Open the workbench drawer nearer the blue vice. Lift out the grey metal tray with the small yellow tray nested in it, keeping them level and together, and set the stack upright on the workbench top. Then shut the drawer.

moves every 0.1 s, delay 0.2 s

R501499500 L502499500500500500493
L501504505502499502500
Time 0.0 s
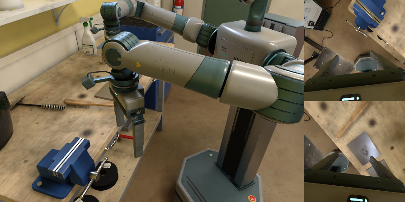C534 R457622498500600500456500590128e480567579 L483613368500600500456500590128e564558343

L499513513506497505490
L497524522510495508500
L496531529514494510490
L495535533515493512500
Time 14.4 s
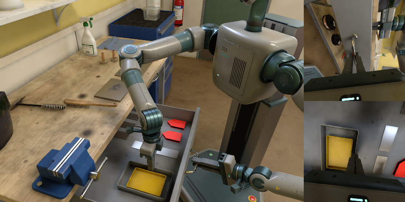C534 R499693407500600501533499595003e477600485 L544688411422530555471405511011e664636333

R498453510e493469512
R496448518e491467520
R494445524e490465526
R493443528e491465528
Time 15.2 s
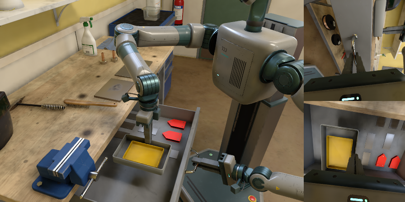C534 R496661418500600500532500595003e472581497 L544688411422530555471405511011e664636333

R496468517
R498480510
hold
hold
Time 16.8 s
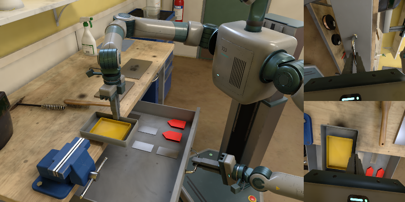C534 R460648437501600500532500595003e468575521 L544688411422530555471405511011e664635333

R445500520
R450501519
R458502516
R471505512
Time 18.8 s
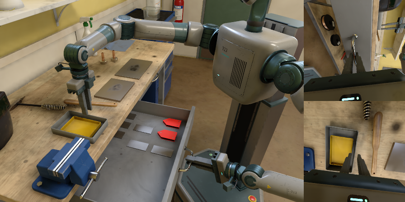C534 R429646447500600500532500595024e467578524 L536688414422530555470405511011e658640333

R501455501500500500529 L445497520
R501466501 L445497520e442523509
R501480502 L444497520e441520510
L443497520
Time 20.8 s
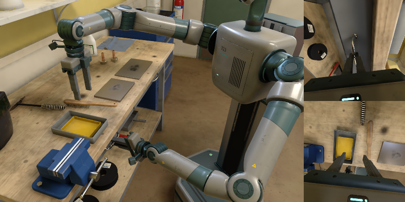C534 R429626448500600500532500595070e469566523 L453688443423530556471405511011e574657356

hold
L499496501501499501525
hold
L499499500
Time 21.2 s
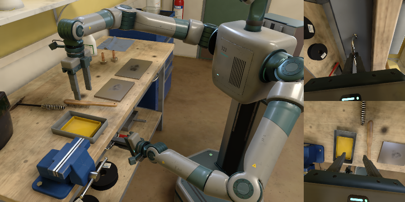C534 R429626447500600500532500595070e469566523 L453688443423530556471405510020e574657356

hold
L506499495500500500500
L516494489
L527490481
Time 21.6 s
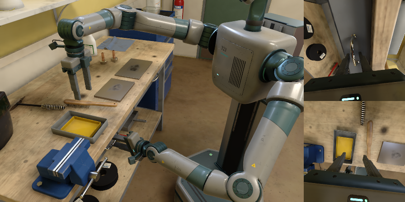C534 R429626448500600500532500595070e469566523 L453687443422529556471405510036e574657356

L536486475
L541484472500500500521
L542483472
L537485475500500500529e531482471
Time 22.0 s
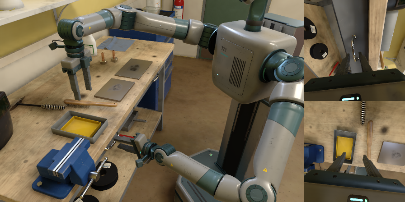C534 R429626448500600500532500595070e469566523 L464683434422530555471405510041e585656348

L530488480e524482476
L521492487e515487484
Le507492492
hold
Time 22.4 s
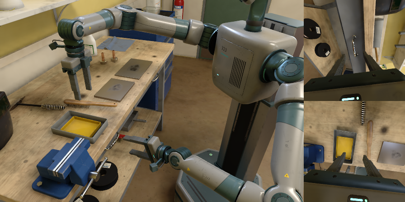C534 R429626448500600500532500595070e469566523 L475679426422530555471405510070e596651339

hold
hold
hold
hold
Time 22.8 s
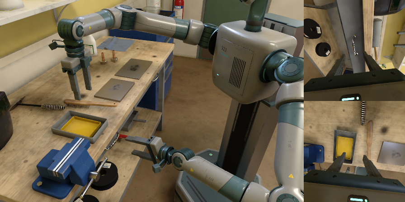C534 R429626447500600500532500595070e469566523 L476679426422530555471405510070e597650339

hold
L501500501
hold
hold
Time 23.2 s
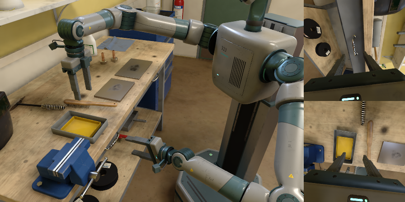C534 R429626447500600500532500595070e469566523 L476679426422530555471405510070e597650339

hold
hold
hold
hold
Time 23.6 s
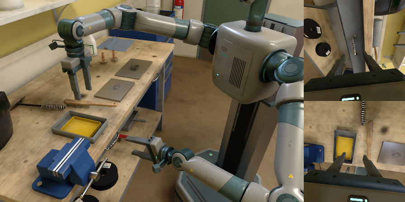C534 R429626448500600500532500595070e469566523 L476679426422530555471405510070e597650339

hold
hold
hold
hold
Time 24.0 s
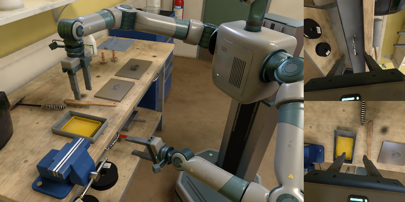C534 R429626448500600500532500595070e469566523 L476679426422530555471405510070e597650339

hold
hold
hold
hold
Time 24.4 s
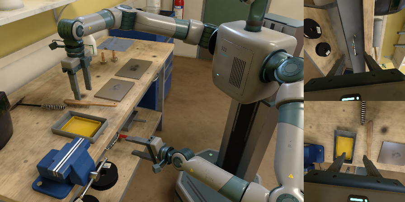C534 R429626448500600500532500595070e469566523 L476679426422530555471405510070e597650339

hold
hold
hold
hold
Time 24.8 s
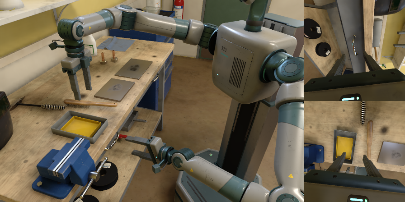C534 R429626448500600500532500595070e469566523 L476679426422530555471405510070e597650339

done
